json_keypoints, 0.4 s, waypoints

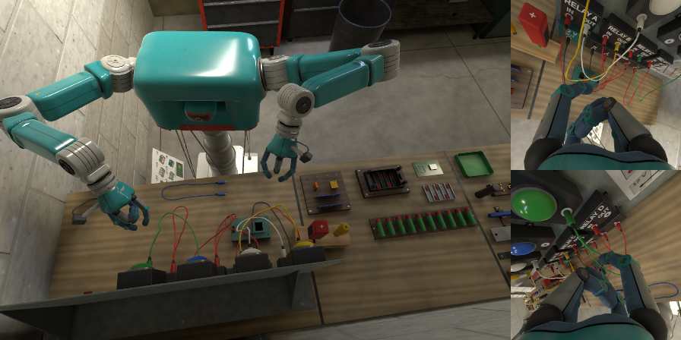R 556 -109 1179, 51 38 -77, -80 -12 -59, 0, tips 0 22 80, 15 0 123, 0 -8 98, -15 0 123. L 424 249 1194, 58 -18 -80, 76 -24 60, 0, tips 0 -22 80, 15 0 123, 0 8 98, -15 0 123. Base. Camera 712 187 1860, -42 1 -91, 0 100 1
{"right": {"points": [495.0, -154.8, 1271.4, 564.1, -107.7, 1184.7, 548.1, -110.1, 1173.0], "thumb": [0.0, 22.3, 79.8], "index": [15.0, 0.0, 123.2], "middle": [0.0, -7.6, 97.6], "ring": [-14.9, 0.0, 122.8]}, "left": {"points": [354.8, 269.9, 1289.4, 431.5, 246.4, 1199.6, 416.3, 251.2, 1187.6], "thumb": [0.0, -22.1, 79.8], "index": [15.1, 0.0, 122.9], "middle": [0.0, 7.7, 97.5], "ring": [-15.2, 0.0, 122.7]}, "base": [0.0, 0.0, 0.000]}

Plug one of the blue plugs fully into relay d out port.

{"right": {"points": [444.5, -166.6, 1239.9, 498.5, -104.0, 1152.4, 484.3, -111.5, 1140.5], "thumb": [0.0, 23.6, 85.4], "index": [14.8, 0.0, 123.3], "middle": [0.0, -17.3, 86.9], "ring": [-14.8, 0.0, 122.8]}, "left": {"points": [354.9, 270.0, 1289.4, 431.7, 246.6, 1199.6, 416.5, 251.4, 1187.6], "thumb": [0.0, -23.4, 85.1], "index": [15.0, 0.0, 123.0], "middle": [0.0, 16.7, 86.7], "ring": [-15.0, 0.0, 122.7]}, "base": [0.1, 0.0, 0.000]}
